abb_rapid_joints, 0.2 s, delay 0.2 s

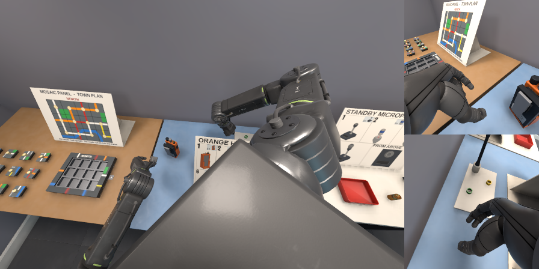R joints 41 76 -85 103 -124 73 25, 332 -466 87, 42 -14 -90, -87 -36 -35, 35, tips 13 16 105, 20 63 105, 5 63 105, -8 34 55, -18 33 50. L joints 22 17 -66 106 -11 -69 104, 440 -64 141, 17 -52 -84, -94 -33 2, 26, tips 13 -13 104, 13 -66 105, 5 -36 62, -8 -34 55, -18 -33 50. Torso joints 881. Base. Head -45 57. Camera 102 -52 738, 38 -39 -84, -71 -70 0
T_ROB_R: MoveAbsJ [40.8,75.8,-84.5,102.9,-124.4,72.8,25.0], vmax, fine, tool0;
T_ROB_R: g_MoveTo 34.6;
T_ROB_R: Set_thumb [12.8,15.9,104.7];
T_ROB_R: Set_index [20.3,63.0,105.2];
T_ROB_R: Set_middle [4.9,63.1,105.4];
T_ROB_R: Set_ring [-8.2,33.5,55.1];
T_ROB_R: Set_little [-17.7,32.8,49.6];
T_ROB_L: MoveAbsJ [22.0,16.9,-65.9,105.8,-10.6,-69.5,103.9], vmax, fine, tool0;
T_ROB_L: g_MoveTo 25.6;
T_ROB_L: Set_thumb [13.0,-12.9,104.5];
T_ROB_L: Set_index [13.1,-65.9,105.3];
T_ROB_L: Set_middle [5.4,-36.4,61.9];
T_ROB_L: Set_ring [-8.4,-34.2,55.0];
T_ROB_L: Set_little [-18.0,-32.5,49.9];
Set_torso [880.9];
Set_base [0.0,0.0,0.0];
Set_head [-45.3,57.0];

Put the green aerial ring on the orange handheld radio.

T_ROB_R: MoveAbsJ [37.4,78.6,-89.9,93.5,-122.8,73.3,-10.0], vmax, fine, tool0;
T_ROB_R: g_MoveTo 34.7;
T_ROB_R: Set_thumb [12.9,15.5,104.7];
T_ROB_R: Set_ring [-8.2,33.6,55.1];
T_ROB_R: Set_little [-17.5,32.8,49.7];
T_ROB_L: MoveAbsJ [22.0,16.9,-65.9,105.7,-10.6,-69.4,103.9], vmax, fine, tool0;
T_ROB_L: g_MoveTo 25.5;
T_ROB_L: Set_thumb [13.0,-12.8,104.5];
T_ROB_L: Set_index [13.1,-66.6,105.2];
T_ROB_L: Set_middle [5.5,-36.3,61.4];
T_ROB_L: Set_ring [-8.4,-34.2,54.6];
T_ROB_L: Set_little [-17.4,-32.5,49.4];
Set_base [0.1,-0.1,0.0];
Set_head [-45.2,57.0];
